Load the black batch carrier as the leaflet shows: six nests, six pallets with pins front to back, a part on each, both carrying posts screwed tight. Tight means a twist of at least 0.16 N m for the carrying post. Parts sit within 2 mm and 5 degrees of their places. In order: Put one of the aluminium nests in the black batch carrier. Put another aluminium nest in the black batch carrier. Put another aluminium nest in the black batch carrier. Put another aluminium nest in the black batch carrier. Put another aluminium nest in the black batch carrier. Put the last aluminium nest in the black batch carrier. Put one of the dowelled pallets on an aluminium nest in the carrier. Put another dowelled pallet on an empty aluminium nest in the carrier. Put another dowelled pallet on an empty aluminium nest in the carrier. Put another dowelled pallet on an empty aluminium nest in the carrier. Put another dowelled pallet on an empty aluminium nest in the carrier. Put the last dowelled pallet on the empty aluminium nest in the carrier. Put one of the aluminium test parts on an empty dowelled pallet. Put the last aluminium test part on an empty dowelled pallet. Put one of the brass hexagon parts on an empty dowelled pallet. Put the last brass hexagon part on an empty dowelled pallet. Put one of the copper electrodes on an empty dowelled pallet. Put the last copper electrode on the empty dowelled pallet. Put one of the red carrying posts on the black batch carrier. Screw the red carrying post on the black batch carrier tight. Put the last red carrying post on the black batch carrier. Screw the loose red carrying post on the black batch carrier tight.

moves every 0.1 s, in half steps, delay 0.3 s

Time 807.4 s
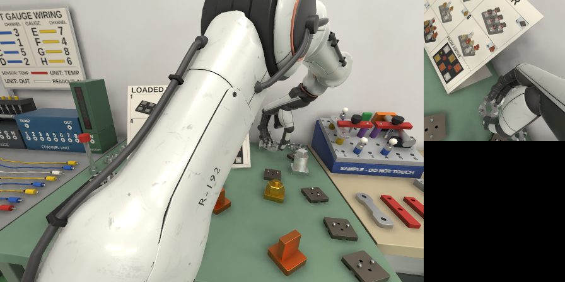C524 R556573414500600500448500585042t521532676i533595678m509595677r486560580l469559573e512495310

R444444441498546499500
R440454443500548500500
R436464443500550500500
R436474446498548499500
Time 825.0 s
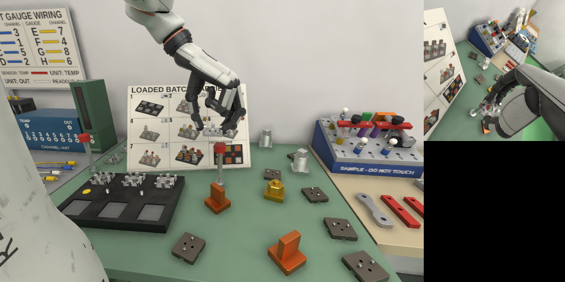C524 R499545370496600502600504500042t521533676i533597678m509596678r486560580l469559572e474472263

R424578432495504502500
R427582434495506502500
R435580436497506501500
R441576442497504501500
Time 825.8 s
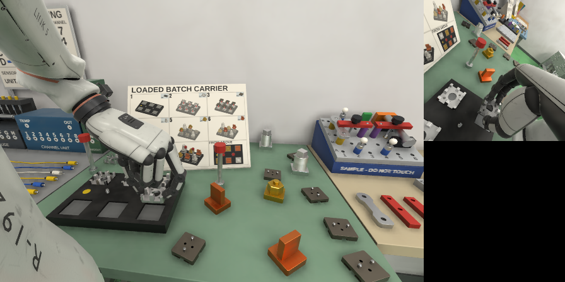C524 R466574342502600501600499492042t521533676i533597678m509596678r486560580l469559572e479473254

hold
hold
R501500498499500502500
hold
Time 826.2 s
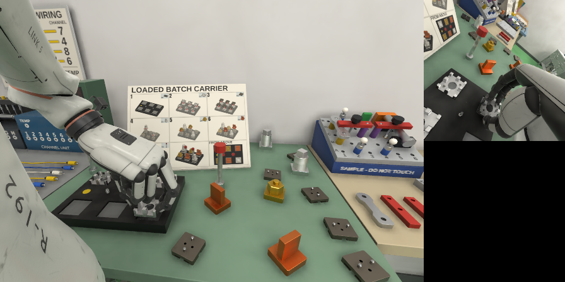C524 R464578339501600500600499491042t521533676i533597678m509596678r486560580l469559572e478472256

hold
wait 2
R504500500
hold
hold
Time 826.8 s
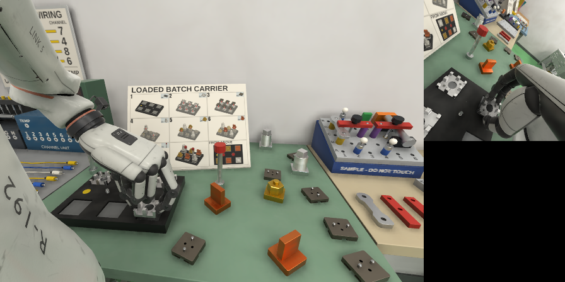C524 R464579339500600500600500491042t521533676i533597678m509596678r486560580l469559572e478472256

hold
R502502501
R503506502
R503506499
R501504498
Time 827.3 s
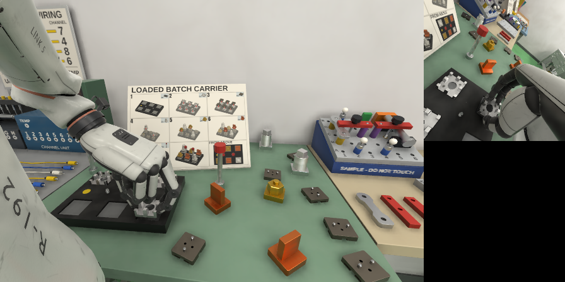C524 R464579339500600500600500491042t521533676i533597678m509596678r486560580l469559572e478472256

R500508500
R502512501
R502508501
hold
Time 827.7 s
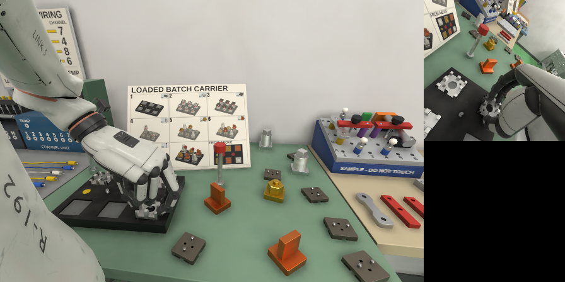C524 R464580339500600500600500491042t521533676i533597678m509596678r486560580l469559572e478472256

hold
R501502498t501508499i500496500m500495499
R501500498t500501500i500500501m500499500
R501498498t500499500i500501500m500501500
R500498500t500499500i500502500m500502500
Rt500498499i500503499m500502499
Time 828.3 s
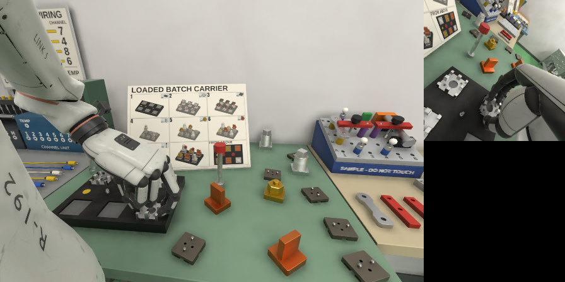C524 R465581339500600500600500491043t521532676i533597678m509597678r486560580l469559572e478472257

R502498501t500498500i500503500m500502500
Rt500492500i500510500m500511500r500500504l500500503
Ri500510500m500512500r500498505l500498505
Rm500508500r500496506l501497509
Rr500498508
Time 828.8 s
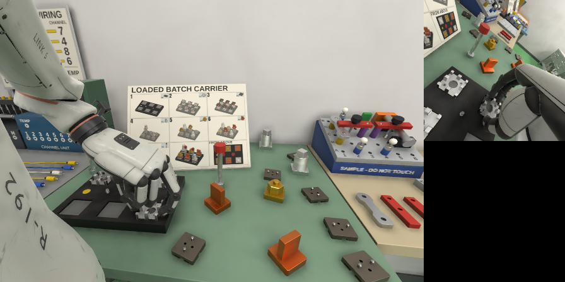C524 R464581340500600500600500491048t521530676i533600678m509600678r486560580l469559572e478472257

R501498498l500500504
R499486502500498500500r500501505l500500503
R493472508500496500500r500500503
R474460522500490500500r500500503
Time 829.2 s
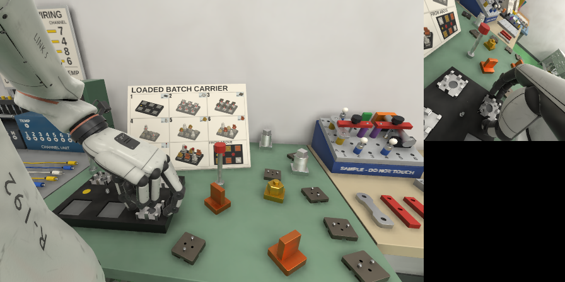C524 R464581340500600500600500491066t521523676i533610678m509610678r486557587l469556581e478472257

R452456540503482499500l501499501
R431452558502474501500r500500501
R419450567502470501500l501500501
R414450571503470504500
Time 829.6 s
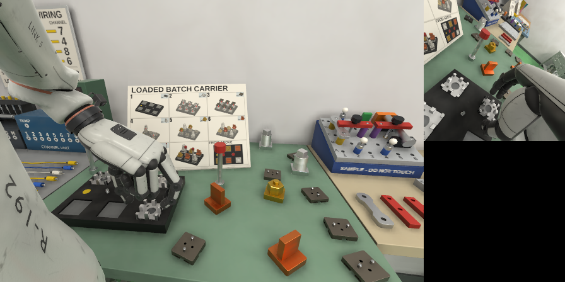C524 R460574343500600500600500497066t521523676i533610678m509610678r486557593l469556584e477472258

R412454572504468505500
R409458573504468505500
R409460573503468506500
R410462575505466507500
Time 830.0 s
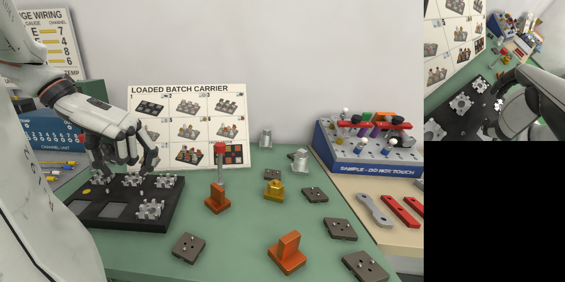C524 R442563358500600501598500519066t521523676i533610678m509610678r486557594l470556585e471472268

R410464575505466507500
R409470577505464507500
R411474581505464507500
R417482587505464507500
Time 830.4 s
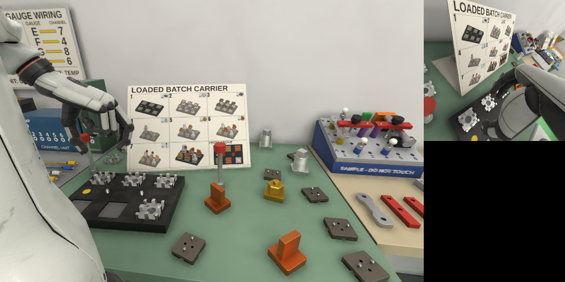C524 R425556372497600502592502539066t521523676i533610678m509610678r486557594l470556585e464473276

R424496590506462506500
R441522593508460507500
R463546594508460507500
R491566594504462505500
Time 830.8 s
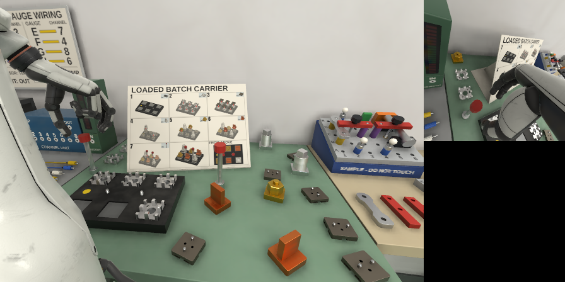C524 R402551393494600501576504565066t521523676i533610678m509610678r486557594l470556585e451479290

R513576592504464500500
R533576588504466497500
R549570585503470495500
R562558578504474493500
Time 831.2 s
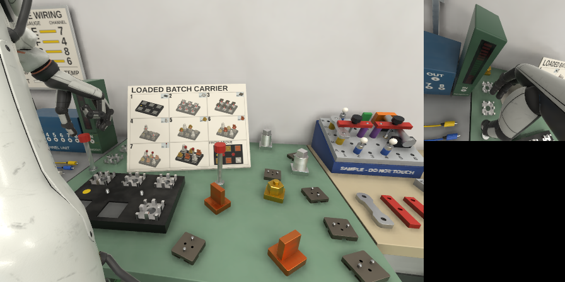C524 R395560411492600500556504582066t521523676i533610678m509610678r486557594l470556585e448483298

R564546566506478494500
R551530544505484496500
R535518527504490497500
R518506513
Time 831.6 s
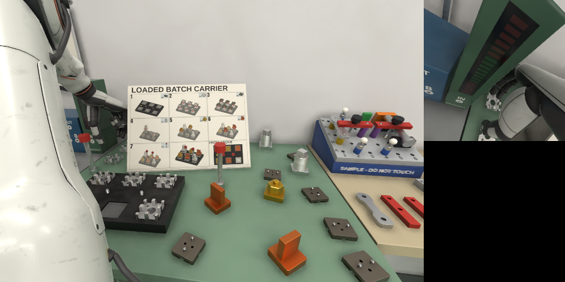C524 R405576429498600498535503594066t521523676i533610678m509610678r486557594l470556585e448488309

hold
hold
hold
hold
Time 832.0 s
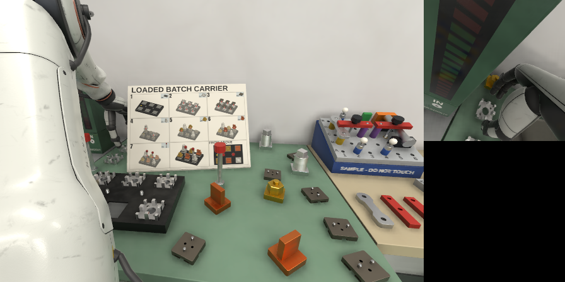C524 R412581437500600499527501596066t521523676i533610678m509610678r486557594l470556585e451490313

hold
R502496497
hold
hold
hold
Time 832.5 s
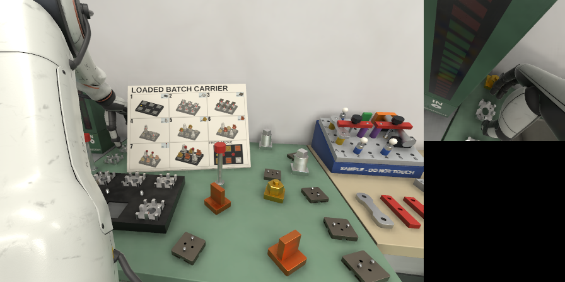C524 R412581437500600499527500596066t521523676i533610678m509610678r486557594l470556585e451490313

R504510497
R504522497
R502528497
R502522497
R502512497
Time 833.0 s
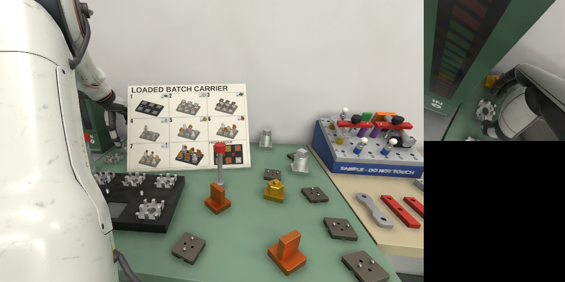C524 R413582437500600500527500596066t521523676i533610678m509610678r486557594l470556585e451490313

R502504497
hold
hold
Rt500502501i500498501m500497500
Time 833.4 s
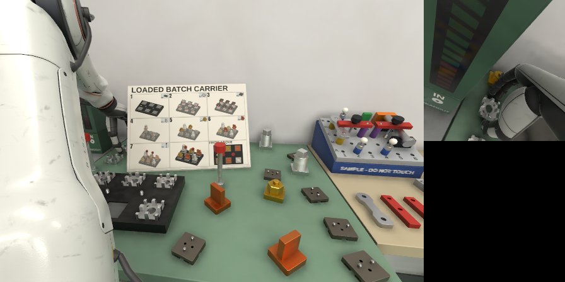C524 R413587436500600500527500596066t521523676i533610678m509610678r486557594l470556585e450491314

Rt500505501i500496501m500495500
Ri500496500m500495500
Rt500505500i500494500m500495500
Rt500505500i500494500m500495500
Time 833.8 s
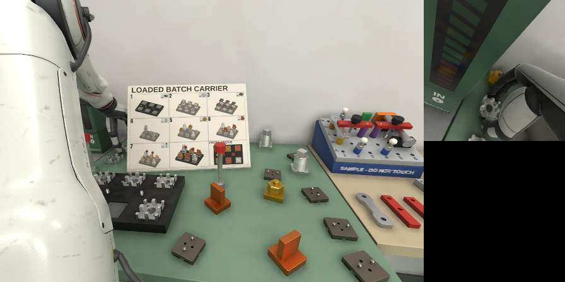C524 R413587436500600500527500596064t521524677i533609678m509609678r486557594l470556585e450491314

Rt500505500m500495500
Rt500505500i500494500m500495500
Rt500506500i500494500m500495500
Rt500501500i500494500m500499500
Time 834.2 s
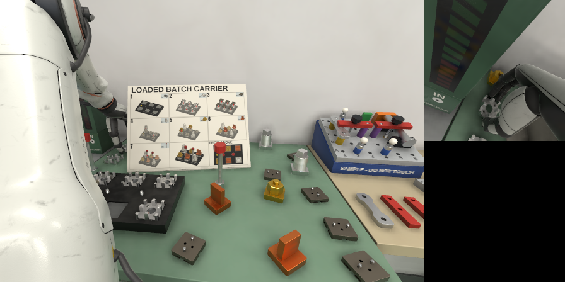C524 R413587436500600500527500596049t521531677i533601678m509601678r486557594l470556585e450491314

Rt500505499i500498499m500498499
Rt501512497i500496498m500495498r500500497l500500497
Rt502519496i499493498m500492498r500500496l501500496
Rt502519495i499491498m499491497r500500496
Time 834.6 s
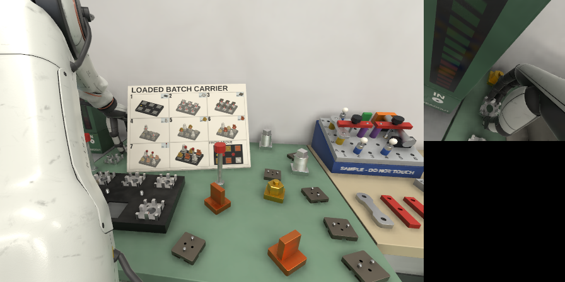C524 R413587436500600500527500596045t521532677i533597679m509599678r486557594l470556585e450491314

Rt501518496r500500496l501501496
Rm499491497r500500496
R501494498r500500496l501501497
R502484497r500501496l500501497
